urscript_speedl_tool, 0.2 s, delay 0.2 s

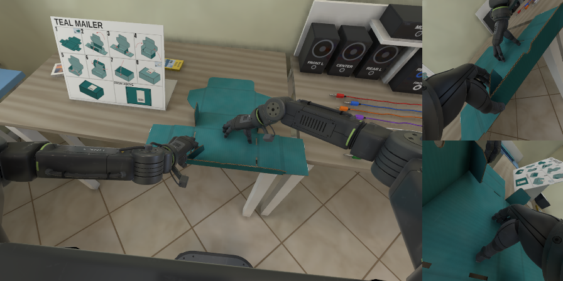R 96 585 413, -1 100 1, -95 -2 32, 79, tips 12 -7 104, 17 84 106, 3 85 104, -10 86 102, -23 84 88. L -68 539 310, 9 98 18, -45 20 -87, 46, tips 12 -10 104, 18 -69 105, 4 -69 105, -10 -69 102, -23 -71 92. Base. Head 5 55. Camera 1398, 0 82 57, 100 0 0

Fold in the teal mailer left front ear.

speedl(in_tool([0.000, 0.000, 0.000, 0.00, 0.00, 0.00]), a=5) # right
rq_move(11) # right
set_thumb([0.000, 0.000, 0.000]) # right
set_index([0.000, 0.000, 0.000]) # right
set_middle([0.000, 0.000, 0.000]) # right
set_ring([0.000, 0.000, 0.000]) # right
set_little([0.000, 0.000, 0.000]) # right
speedl(in_tool([0.009, -0.019, 0.004, -0.07, 0.14, 0.72]), a=5) # left
rq_move(107) # left
set_thumb([0.000, 0.000, 0.000]) # left
set_index([0.000, 0.000, 0.000]) # left
set_middle([0.000, 0.000, 0.000]) # left
set_ring([0.000, 0.000, 0.000]) # left
set_little([0.000, 0.000, 0.000]) # left
set_base([0.000, 0.000, 0.00])
set_head([0.00, 0.00])
